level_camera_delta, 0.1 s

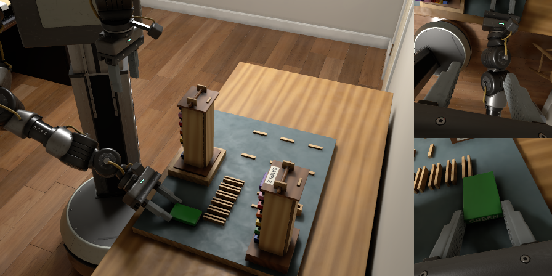R -94 897 780, 81 48 -34, -38 0 -92, 47. L -188 554 874, 0 100 0, -45 0 -89, 57. Base. Camera 1756, 0 64 77, 100 0 0

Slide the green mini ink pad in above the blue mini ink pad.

R499499500500500500493 L500500500
